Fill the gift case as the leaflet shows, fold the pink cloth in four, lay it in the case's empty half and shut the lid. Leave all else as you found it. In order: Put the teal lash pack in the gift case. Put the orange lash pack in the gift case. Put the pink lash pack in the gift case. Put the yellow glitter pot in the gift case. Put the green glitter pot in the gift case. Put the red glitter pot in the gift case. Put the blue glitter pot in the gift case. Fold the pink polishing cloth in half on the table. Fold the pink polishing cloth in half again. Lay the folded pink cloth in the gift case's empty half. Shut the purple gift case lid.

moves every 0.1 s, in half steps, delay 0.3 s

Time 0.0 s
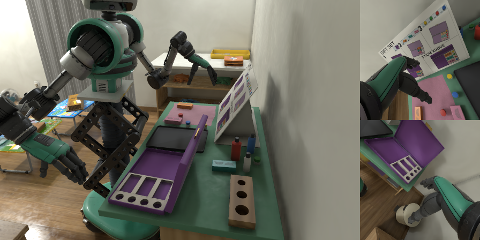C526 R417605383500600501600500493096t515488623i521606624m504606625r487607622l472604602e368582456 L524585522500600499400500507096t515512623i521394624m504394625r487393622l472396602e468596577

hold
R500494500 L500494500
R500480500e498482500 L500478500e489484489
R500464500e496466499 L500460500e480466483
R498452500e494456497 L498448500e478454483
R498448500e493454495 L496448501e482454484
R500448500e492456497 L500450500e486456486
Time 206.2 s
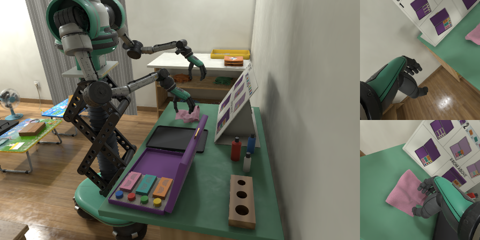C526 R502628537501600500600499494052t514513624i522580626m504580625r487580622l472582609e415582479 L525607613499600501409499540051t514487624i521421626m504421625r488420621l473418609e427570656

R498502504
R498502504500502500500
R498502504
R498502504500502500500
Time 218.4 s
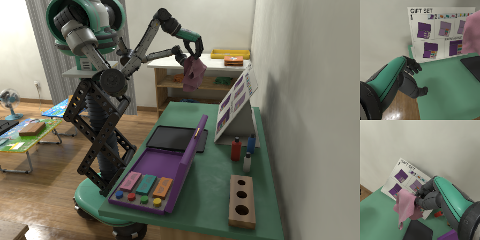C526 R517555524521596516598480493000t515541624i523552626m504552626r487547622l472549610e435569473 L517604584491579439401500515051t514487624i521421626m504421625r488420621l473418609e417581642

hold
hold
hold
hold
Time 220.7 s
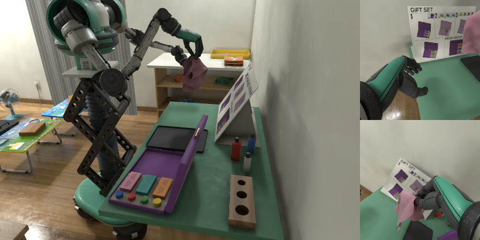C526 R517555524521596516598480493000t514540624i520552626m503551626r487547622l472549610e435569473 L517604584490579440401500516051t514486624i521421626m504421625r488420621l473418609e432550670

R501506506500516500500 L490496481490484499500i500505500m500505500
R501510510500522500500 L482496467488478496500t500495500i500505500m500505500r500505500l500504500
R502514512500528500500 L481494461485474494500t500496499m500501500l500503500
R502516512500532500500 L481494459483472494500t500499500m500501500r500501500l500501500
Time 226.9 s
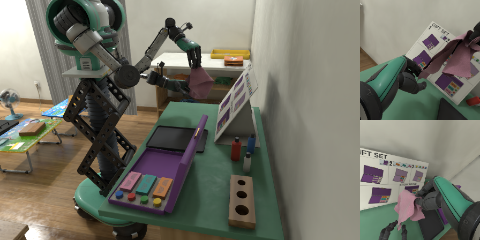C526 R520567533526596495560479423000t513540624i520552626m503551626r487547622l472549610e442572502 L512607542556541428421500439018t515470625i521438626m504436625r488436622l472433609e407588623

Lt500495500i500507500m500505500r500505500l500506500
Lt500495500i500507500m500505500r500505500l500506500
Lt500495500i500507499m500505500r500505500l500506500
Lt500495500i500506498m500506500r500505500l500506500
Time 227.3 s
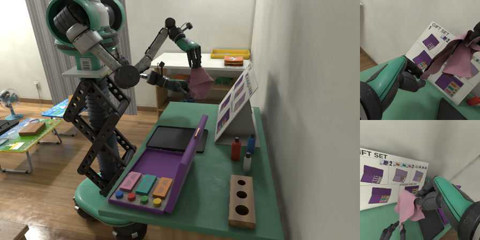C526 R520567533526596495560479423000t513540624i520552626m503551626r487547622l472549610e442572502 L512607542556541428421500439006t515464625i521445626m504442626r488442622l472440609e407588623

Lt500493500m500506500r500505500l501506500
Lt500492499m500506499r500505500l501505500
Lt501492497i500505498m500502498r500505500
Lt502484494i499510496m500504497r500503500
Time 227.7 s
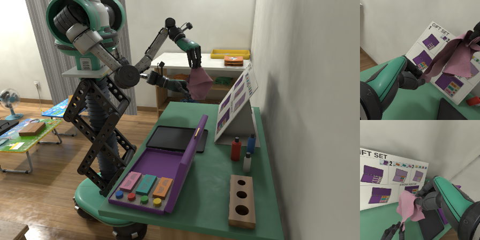C526 R520567533526596495560479423000t513540624i520552626m503551626r487547622l472549610e442572502 L512607542556541428421500439000t514462626i521449626m504449626r487449622l472448610e407588623

Lt503478491i498513495m501506497
Lt503477491i498513495
hold
hold
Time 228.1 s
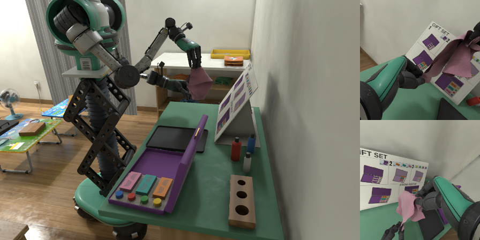C526 R520567533526596495560479423000t513540624i520552626m503551626r487547622l472549610e442572502 L512607542556541428421500439000t514460625i521449626m504450625r487453622l473451610e407588623

Li499513495
hold
hold
hold
hold
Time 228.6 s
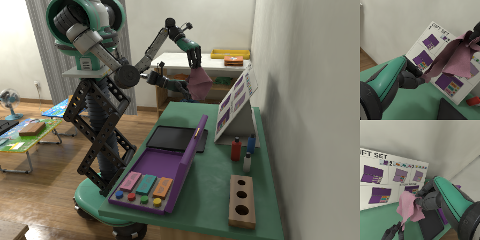C526 R520567533526596495560479423000t513540624i520552626m503551626r487547622l472549610e442572502 L512607542556541428421500439000t513460625i521450625m505450626r487453622l473451610e407588623

hold
hold
hold
hold
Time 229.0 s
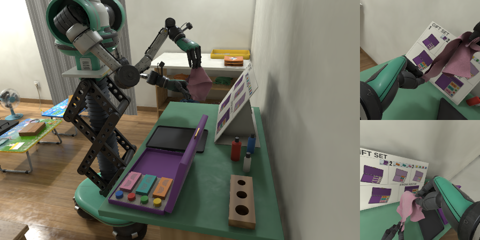C526 R520567533526596495560479423000t513540624i520552626m503551626r487547622l472549610e442572502 L512607542556541428421500439000t514460625i522451625m505450626r487453622l473451610e407588623

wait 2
R499502496502494500500 L498490512508506503500
R497504490504486499500 L497478526517512506500t503479491i498511495
R498506486506480497500 L496468534523516507500t503479492m500505497
R496508485507478495500 L495464536525518507500
R494508483509476495500 L498462534527520508500t504481493i499511496
R496508483509476495500 L502460533527522508500m500505498
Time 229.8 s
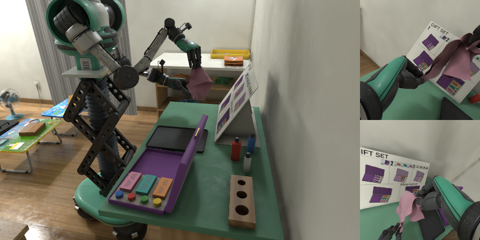C526 R519568532527596499565481427000t513540624i520552626m503551626r487547622l472549610e439574499 L511604545551548429418503443000t513459625i521450625m505450625r487453622l473451610e410586631

R496508481509476495500 L506456529527522508500e558462554
R496508481509476495500 L509456525527520508500e561460546
R496508481509476495500 L511454522527520508500
R496508481507476495500 L514454520529520508500
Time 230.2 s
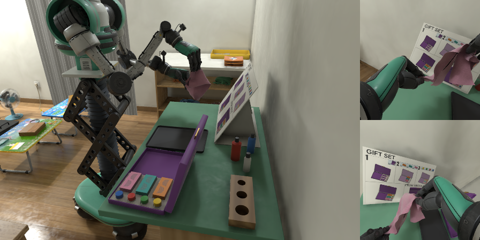C526 R519570529529595510577482438000t513540624i520552626m503551626r487547622l472549610e432577491 L511596553537565433410508457000t513459625i521450626m504450625r487453622l473451610e420579644

R496508483507476495500 L516450518529520508500
R496508483508478497500 L516452516527520510500
R498506486506482497500 L514458514521518507500
R499504490504486497500 L511468509516514504500
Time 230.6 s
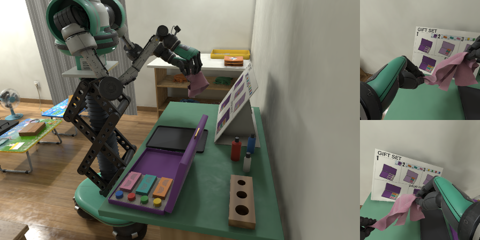C526 R518572525530593521586483453000t513540624i520552626m503551626r487547622l472549610e425579483 L513587558524579444404510473000t513459625i521450626m504450626r487453622l473451610e433571649

L505482507510506503500
L502494502
L502500500500500500500
hold
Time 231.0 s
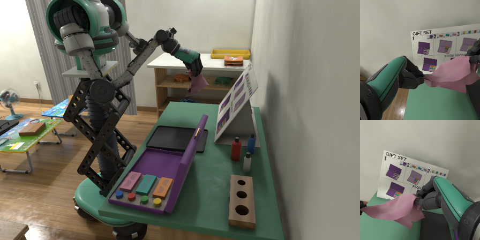C526 R518573523529592528591483463000t513540624i520552626m503551626r487547622l472549610e421580479 L515579561515588454401509486000t513459625i521450626m504450626r487453622l473451610e440566650

L500498500
hold
hold
hold
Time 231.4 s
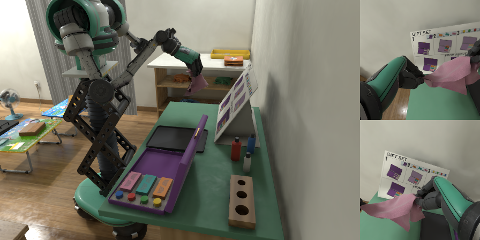C526 R518573523529592528591483463000t513540624i520552626m503551626r487547622l472549610e421580479 L515579561514588455401509486000t513459625i521450626m504450626r487453622l473451610e440566650

Rt503510496i500494497m501499498r500504500l499505501
Rt502494500i501508501m501511500r499516501l498513501
Rt501481501i500519500m501520500r499525500l500524500
Rt501478501i500519500m500517500r500520500
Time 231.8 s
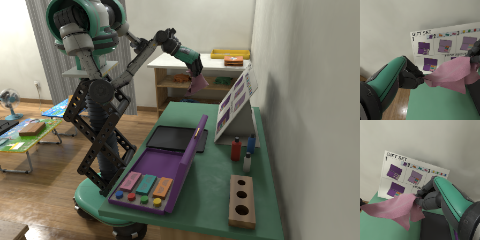C526 R518573523529592528591483463000t513540624i520552626m503551626r487547622l472549610e421580479 L515579561514588455401509486000t513459625i521450626m504450626r487453622l473451610e440566650

Ri500515499m500513500r501509499l501511499
Ri500506499m500506500r501505499l501506499
Rt500498500
Rr500502500
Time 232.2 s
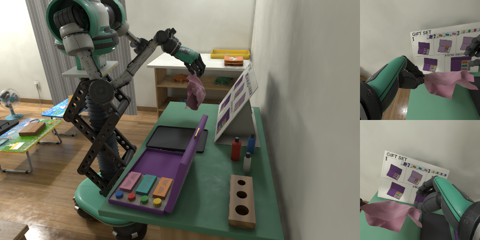C526 R518573523529592528591483463033t515523625i521571626m504570625r487572622l472572610e421580479 L515579561514588455401509486000t513459625i521450626m504450626r487453622l473451610e440566650

hold
hold
R498500498
hold
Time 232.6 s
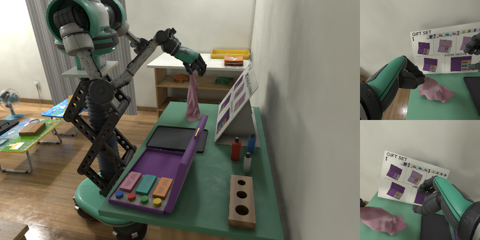C526 R518573523529592528591483463041t515519625i521574625m504575626r487575621l472577609e421580479 L515579561514588455401509486000t513459625i521450626m504450626r487453622l473451610e440566650

hold
R500498498502498500500
R497500479508494501500 L502484502506502499500
R494502455514488502500 L505464505515504496500
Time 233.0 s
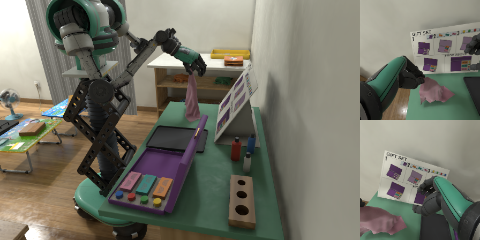C526 R517573523529592528591483463041t515519625i521574625m504575626r487575622l472577609e420580478 L515579561514588455401509486000t513459625i521450626m504450626r487453622l473451610e440566650

R489510442520484505500 L506446503521506493500
R488522440524480505500 L506438503523508491500e543468491
R488540452526480503500 L507434505525510491500e545462492
R490554466528480504500 L509434507527510491500
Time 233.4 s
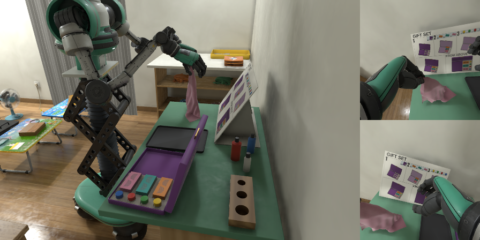C526 R517573517525589537594487468041t515519625i521574625m504575626r487575622l472577609e415579473 L516574562515591461401512489000t512459625i521450626m504450626r487453622l473451610e445563649

R489566476528480504500 L509434507525508491500
R488572480526480505500 L509438507525508491500
R490566483522482503500 L505446505523508493500
R492552485518486502500 L505456505517506494500
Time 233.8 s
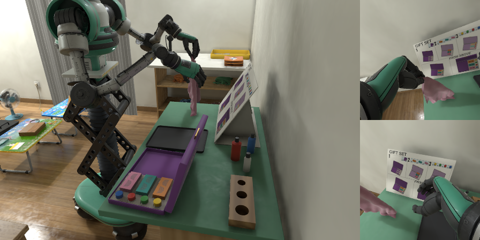C526 R514583508515581557598495481041t515519625i521574625m504575626r487575622l472577609e405579468 L517560564520595478402520499000t512459625i521450626m504450626r487453622l473451610e454555646

R495530491512492502500 L504474502510502497500
R498510498
L500498500
hold
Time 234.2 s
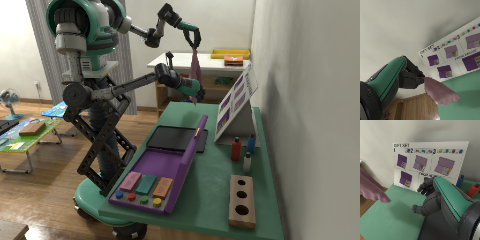C526 R511595505505572570600500493041t515519625i521574625m504575626r487575622l472577609e402579467 L519549565524597491403524506000t512459625i521450626m504450626r487453622l473451610e459550643

hold
hold
R500500500
hold
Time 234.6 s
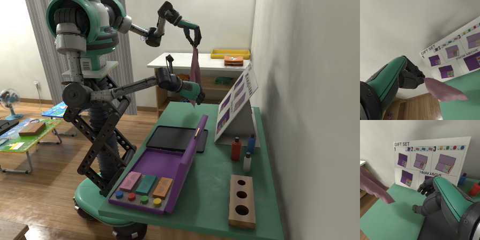C526 R511596505505571570600500493041t515519625i521574625m504575626r487575622l472577609e402579467 L519549566524597492403524506000t512459625i521450626m504450626r487453622l473451610e460550643

hold
hold
hold
hold
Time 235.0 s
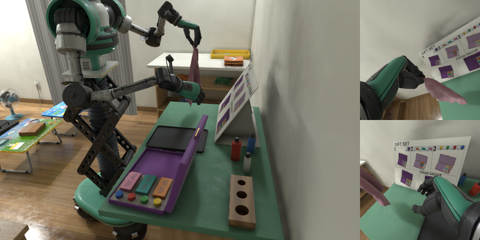C526 R511596505505571570600500493041t515519625i521574625m504575626r487575622l472577609e402579467 L519549565524597492403524506000t512459625i521450626m504450626r487453622l473451610e460550643

hold
hold
hold
hold
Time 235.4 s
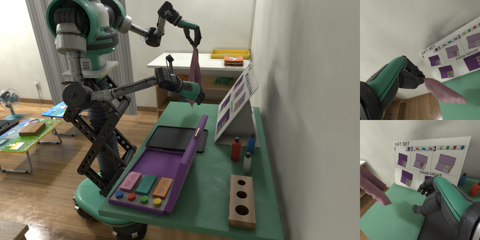C526 R511596505505571570600500493041t515519625i521574625m504575626r487575622l472577609e402579467 L519549565524597492403524506000t512459625i521450626m504450626r487453622l473451610e460550643

hold
hold
hold
hold
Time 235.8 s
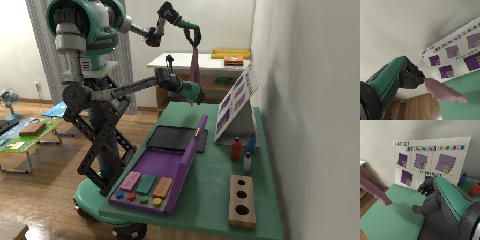C526 R511596505505571570600500493041t515519625i521574625m504575626r487575622l472577609e402579467 L519549565524597492403524506000t512459625i521450626m504450626r487453622l473451610e460550643

hold
hold
hold
hold
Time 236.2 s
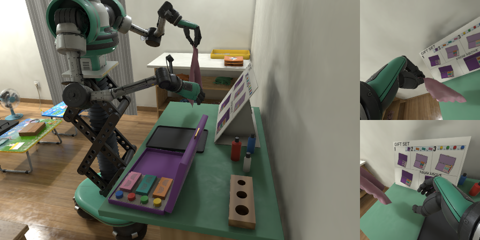C526 R511596505505571570600500493041t515519625i521574625m504575626r487575622l472577609e402579467 L519549565524597492403524506000t512459625i521450626m504450626r487453622l473451610e460550643

hold
hold
hold
hold
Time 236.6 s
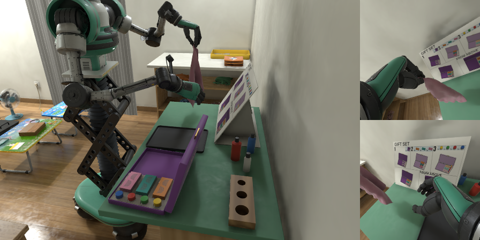C526 R511596505505571570600500493041t515519625i521574625m504575626r487575622l472577609e402579467 L519549565524597492403524506000t512459625i521450626m504450626r487453622l473451610e460550643

hold
hold
hold
hold
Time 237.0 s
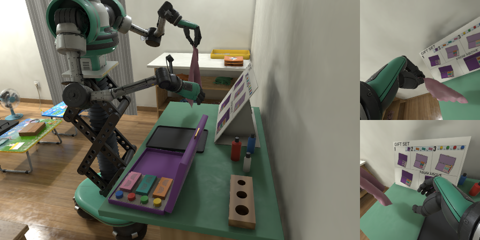C526 R511596505505571570600500493041t515519625i521574625m504575626r487575622l472577609e402579467 L519549565524597492403524506000t512459625i521450626m504450626r487453622l473451610e460550643

hold
hold
hold
hold
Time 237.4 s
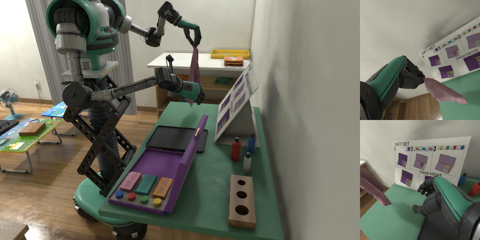C526 R511596505505571570600500493041t515519625i521574625m504575626r487575622l472577609e402579467 L519549565524597492403524506000t512459625i521450626m504450626r487453622l473451610e460550643

hold
hold
hold
hold
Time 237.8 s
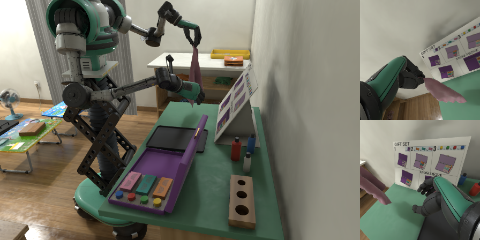C526 R511596505505571570600500493041t515519625i521574625m504575626r487575622l472577609e402579467 L519549565524597492403524506000t512459625i521450626m504450626r487453622l473451610e460550643

hold
hold
hold
hold
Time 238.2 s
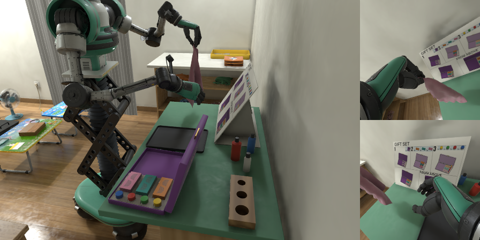C526 R511596505505571570600500493041t515519625i521574625m504575626r487575622l472577609e402579467 L519549565524597492403524506000t512459625i521450626m504450626r487453622l473451610e460550643

hold
hold
hold
hold
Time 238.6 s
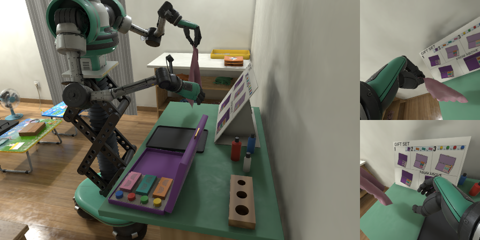C526 R511596505505571570600500493041t515519625i521574625m504575626r487575622l472577609e402579467 L519549565524597492403524506000t512459625i521450626m504450626r487453622l473451610e460550643

hold
hold
hold
hold
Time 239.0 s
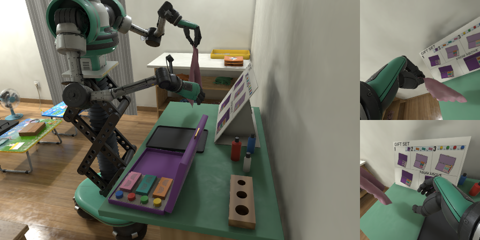C526 R511596505505571570600500493041t515519625i521574625m504575626r487575622l472577609e402579467 L519549565524597492403524506000t512459625i521450626m504450626r487453622l473451610e460550643

hold
hold
hold
hold
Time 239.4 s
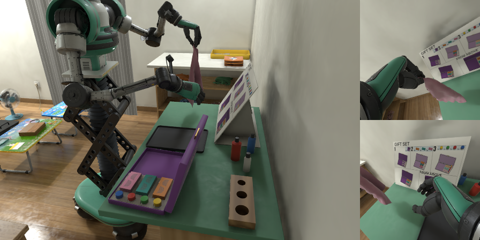C526 R511596505505571570600500493041t515519625i521574625m504575626r487575622l472577609e402579467 L519549565524597492403524506000t512459625i521450626m504450626r487453622l473451610e460550643

hold
hold
hold
hold
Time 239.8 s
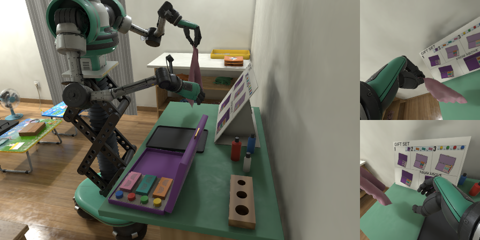C526 R511596505505571570600500493041t515519625i521574625m504575626r487575622l472577609e402579467 L519549565524597492403524506000t512459625i521450626m504450626r487453622l473451610e460550643

hold
hold
hold
hold
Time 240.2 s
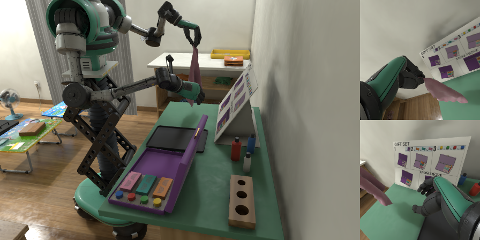C526 R511596505505571570600500493041t515519625i521574625m504575626r487575622l472577609e402579467 L519549565524597492403524506000t512459625i521450626m504450626r487453622l473451610e460550643

hold
hold
hold
hold
hold
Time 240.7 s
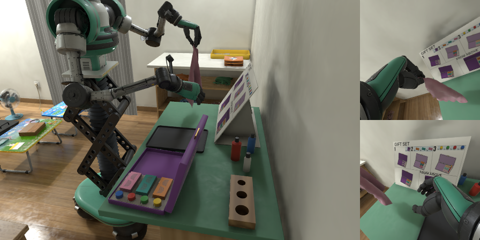C526 R511596505505571570600500493041t515519625i521574625m504575626r487575622l472577609e402579467 L519549565524597492403524506000t512459625i521450626m504450626r487453622l473451610e460550643

hold
hold
hold
Re499486478
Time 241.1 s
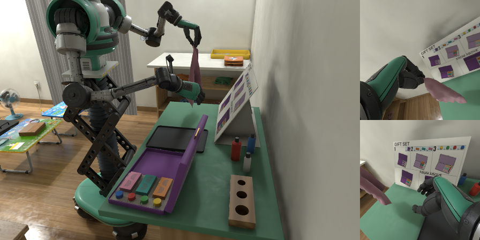C526 R511596505505571570600500493041t515519625i521574625m504575626r487575622l472577609e402579467 L519549565524597492403524506000t512459625i521450626m504450626r487453622l473451610e460550643

R500500502e499466447
Re501452432
Re505446432
R500498500e508442437
Re511440443
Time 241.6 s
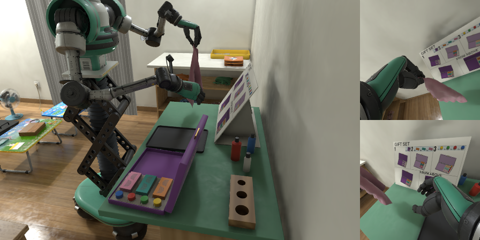C526 R511596506505571570600500493041t515519625i521574625m504575626r487575622l472577609e402573458 L519549566524597492403524506000t512459625i521450626m504450626r487453622l473451610e460549643

Re515440449
Re518440456
R500498502e519442464
Re518446470
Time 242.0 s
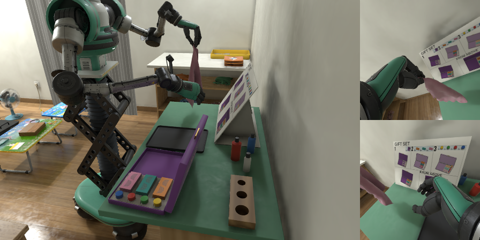C526 R511596505505571570600500493041t515519625i521574625m504575626r487575622l472577609e404561446 L519549565524597492403524506000t512459625i521450626m504450626r487453622l473451610e460550643

Re519450476
Re519454480
Re518458484
Re516460486
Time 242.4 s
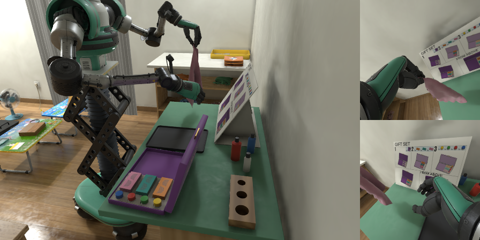C526 R512596506505571570600500493041t515519625i521574625m504575626r487575622l472577609e408549439 L519549565524597492403524506000t512459625i521450626m504450626r487453622l473451610e460549643

Re517464490
Re515466492
Re515470494
R500500500500498500500e515470494
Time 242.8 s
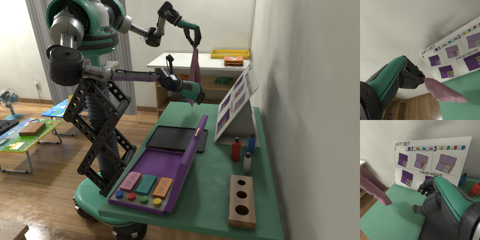C526 R511596505505571570600500493041t515519625i521574625m504575626r487575622l472577609e412540436 L519549565524597492403524506000t512459625i521450626m504450626r487453622l473451610e460549643

R496502501500500500500e513474496
R487502506502508500500e497486496 L501500494500494500500
R478502513504514499500e478504495 L502500486500488500500
R472504517504518497500 L502500482500484498500
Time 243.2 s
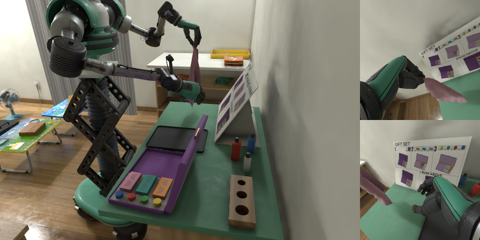C526 R511596505505571570600500493041t515519625i521574625m504575626r487575622l472577609e415534435 L519549565524597492403524506000t512459625i521450626m504450626r487453622l473451610e460550643

R469506518504520497500 L501500480500484498500
R469504518506522497500 L503500480500482500500
R467504522507526495500 L505502478500478500500
R462506525507530493500 L506502472500474498500
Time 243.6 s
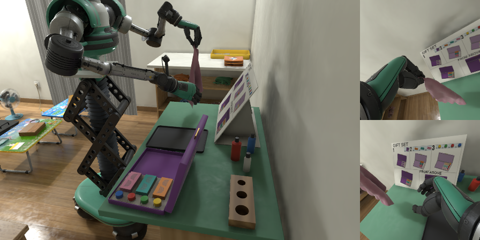C526 R507597508514569571598499482041t515519625i521574625m504575626r487575622l472577609e409537434 L520549563525597494403525498000t513459625i521450626m504450626r487453622l473451610e462550637

R464506528509534493500 L506502469500472498500
R468506530509534493500 L504502468500472498500e517488444
R473506535509534493500e458572543 L504502468500472500500e515484445
R477506537509536493500e463578554 L505500464498472500500e531436466
